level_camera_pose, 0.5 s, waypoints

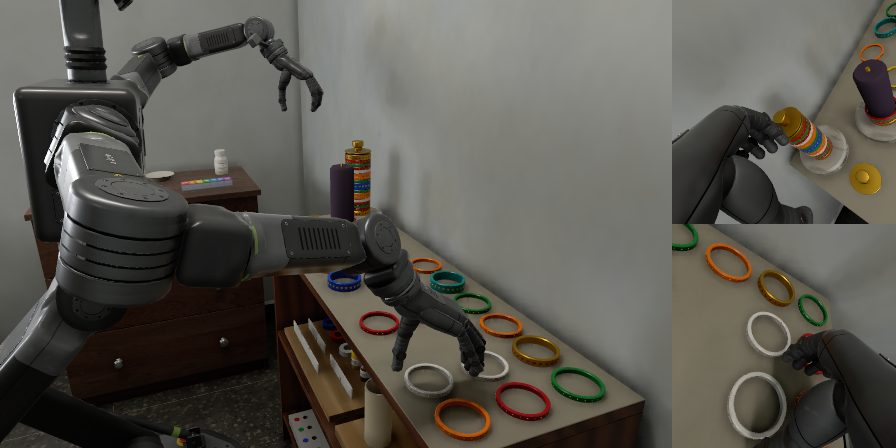R 137 432 609, 0 100 1, 100 0 8, 89, tips 14 -5 124, 22 99 126, 4 98 125, -13 99 122, -28 99 105. L -103 143 1358, 0 100 0, -98 0 18, 67, tips 15 -6 124, 21 -88 125, 4 -88 125, -13 -88 121, -27 -90 108. Base. Camera 475, 0 34 94, 100 1 0
R534608402500600501600500508089t500500500i500500500m500500500r500500500l500500500 L474536590500600500402500518067t500500500i500500500m500500500r500500500l500500500 B500500500

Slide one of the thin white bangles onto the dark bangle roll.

R534612403500600501600500510082t501505500i499495500m500494500r500494500l500495502 B500501500
